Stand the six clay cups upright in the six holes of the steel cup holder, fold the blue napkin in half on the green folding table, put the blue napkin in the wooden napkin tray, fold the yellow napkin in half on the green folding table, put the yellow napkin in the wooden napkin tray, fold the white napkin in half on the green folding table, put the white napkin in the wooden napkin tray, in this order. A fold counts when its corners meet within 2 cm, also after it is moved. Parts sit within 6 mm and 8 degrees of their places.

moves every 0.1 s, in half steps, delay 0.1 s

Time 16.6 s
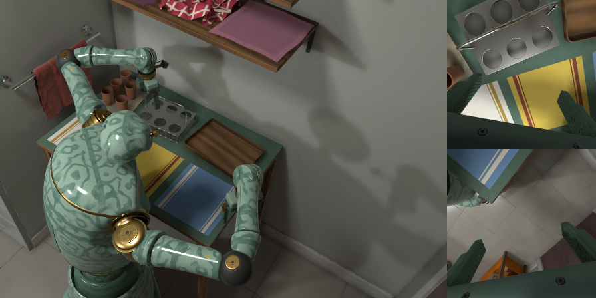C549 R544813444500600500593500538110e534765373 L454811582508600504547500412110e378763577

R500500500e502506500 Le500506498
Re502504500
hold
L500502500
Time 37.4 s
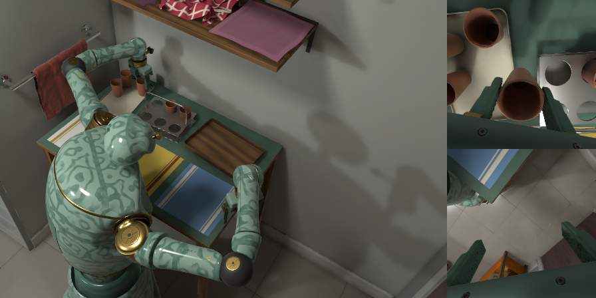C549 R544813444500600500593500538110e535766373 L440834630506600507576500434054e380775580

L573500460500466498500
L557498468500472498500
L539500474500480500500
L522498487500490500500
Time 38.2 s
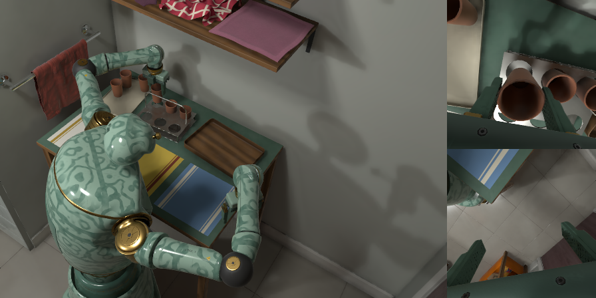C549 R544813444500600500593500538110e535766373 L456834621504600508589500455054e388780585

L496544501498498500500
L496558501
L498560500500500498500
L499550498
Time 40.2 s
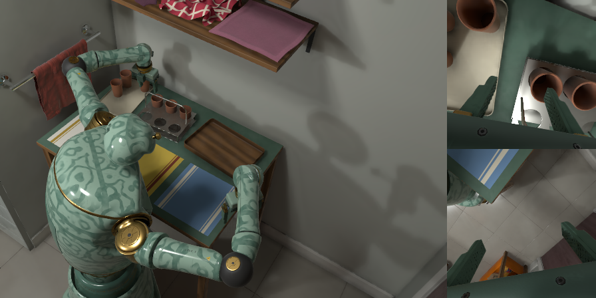C549 R544813444500600500593500538110e535766373 L442835628507599513590500456069e381774580

L403498547512502495500
L401496545511500496500
L404496543511500496504
L406498542512500495500e464508469
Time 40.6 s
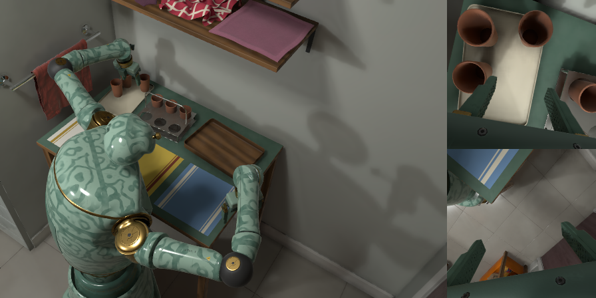C549 R544813444500600500593500538110e535766373 L422834638511597521589500455073e370770572

L419498536511500496500
L440498527509500498500
L463498518504500499500
hold
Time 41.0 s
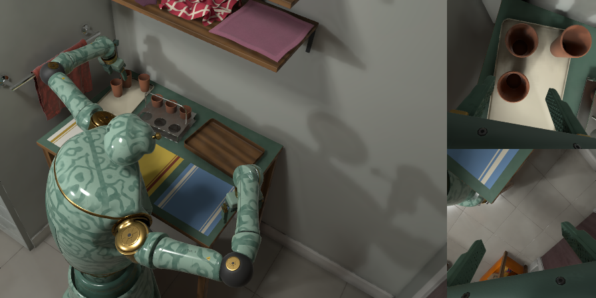C549 R544813444500600500593500538110e535766373 L406834645514595528589500455073e364772567

L498498501
hold
hold
L500518500
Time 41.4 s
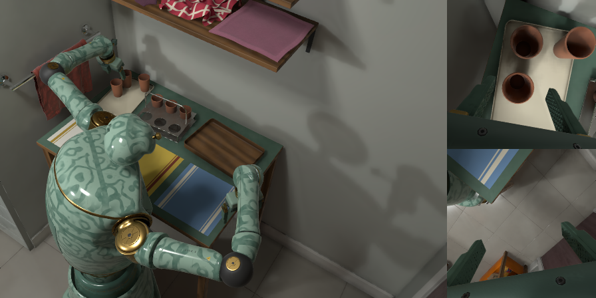C549 R544813444500600500593500538110e535766373 L405834645514595528589500455073e364772567

L500536500
L500550500
L498554501
L498550501
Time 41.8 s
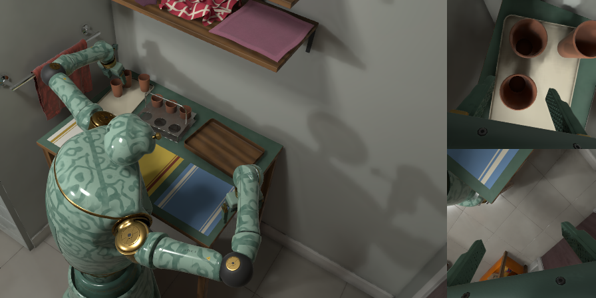C549 R544813444500600500593500538110e535766373 L406842645514595528589500455073e364774568

L498540500500500500490
L500522500
L500506500500498500482
hold
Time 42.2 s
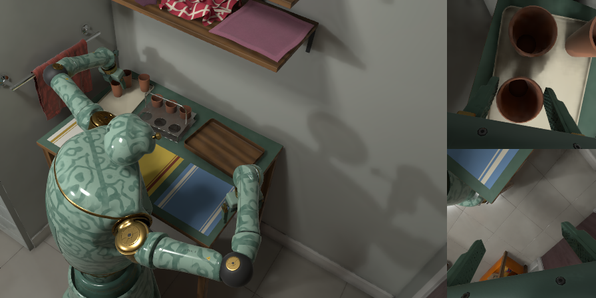C549 R544813444500600500593500538110e535766373 L406849646513595528589500455054e365776569

L498498500500502500500
hold
hold
L500498498
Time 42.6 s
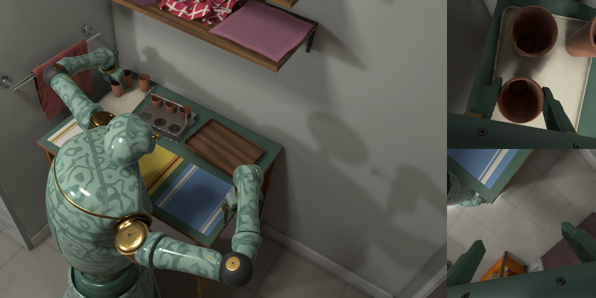C549 R544813444500600500593500538110e535766373 L405849646514595527589500454054e366776569

hold
L500496500
L498478500e493502494
L501456496
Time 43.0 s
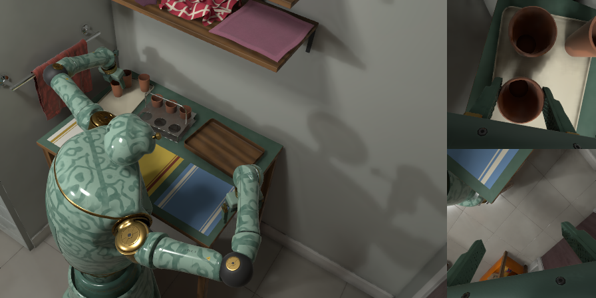C549 R544813444500600500593500538110e535766373 L405849646513595527589500455054e366776569

L510436482
L523428464
R500500498 L539444441
L549470423500500498500e482474471
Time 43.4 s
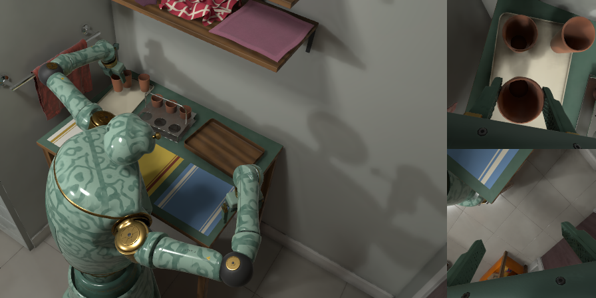C549 R544813444500600500593500538110e535766373 L409835641513595528589501455054e363772566

L556490412e486478474
L558498409e491480479
L562500412498500500500e498480489
L563500414e505482497
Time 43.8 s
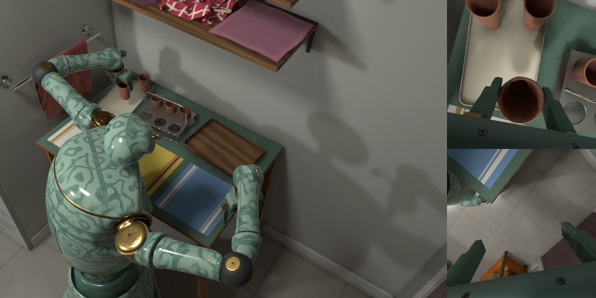C549 R544813444500600500593500538110e535766373 L420833622514595528589501455054e360766560

L571502418e514486511
L577502426e525492526
L585500436e537498542
L591500445500498498500e549506553
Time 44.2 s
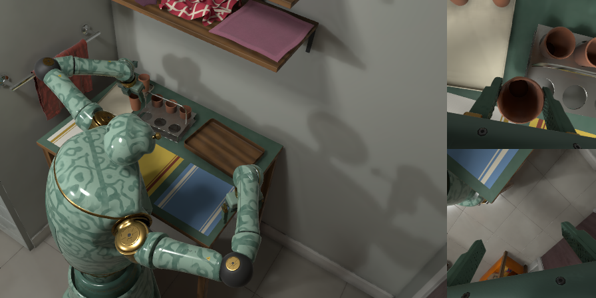C549 R544813444500600500593500538110e535766373 L436833606513595528589501455054e362763562

L595500453e561518562
L594500457e569532566
L596500457e579548568
L596500457e587566566
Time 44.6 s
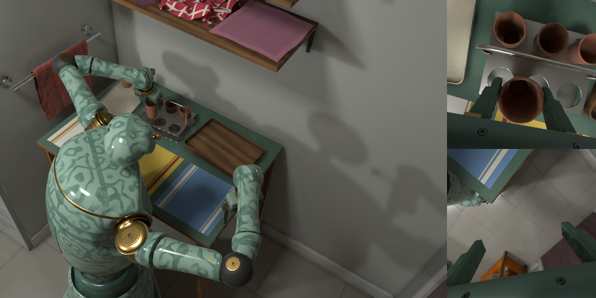C549 R545813444500600500593500538110e535766373 L456833596513595528590501456054e375767575

L594500460e593584559
L587500463
L569498469
L546498478
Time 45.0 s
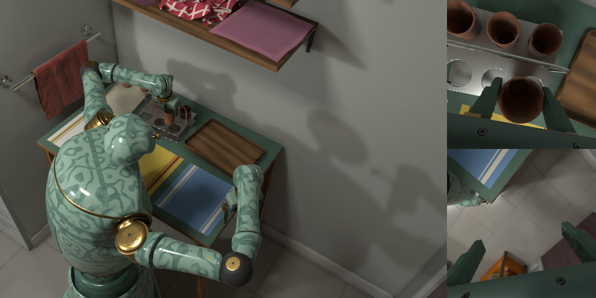C549 R545813444500600500593500538110e535766373 L475834587514595528590500456054e395783587

L523498489
hold
hold
L498498500
L498502500
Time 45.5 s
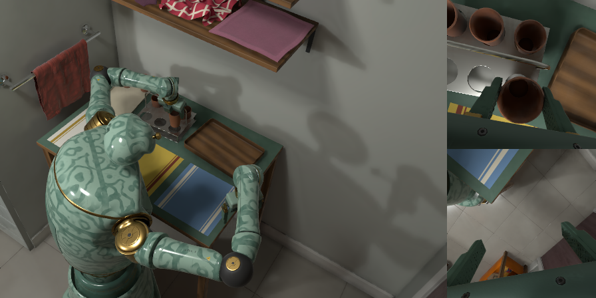C549 R544813444500600500593500538110e535766373 L480834585514595528590500456054e403791589

L497520495
L496542493498500500500
L497556495
L499560498
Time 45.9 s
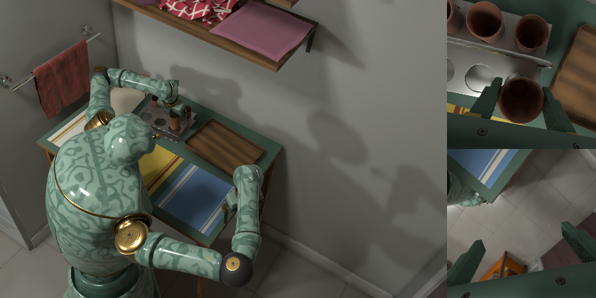C549 R544813444500600500593500538110e535766373 L479838584514595528590500456055e402791589

L500550500
L498534500
L498516500
hold
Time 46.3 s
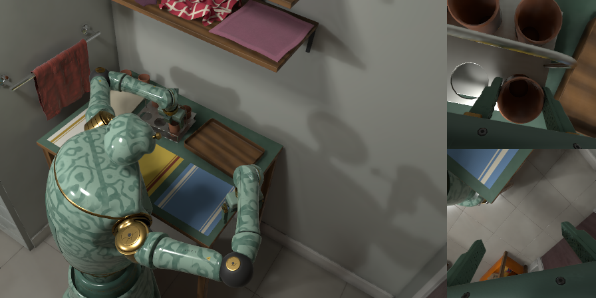C549 R545814444500600500593500538110e535766373 L479849584514595527590500456055e402793589

hold
hold
L499502498500500500511
hold
L500500500
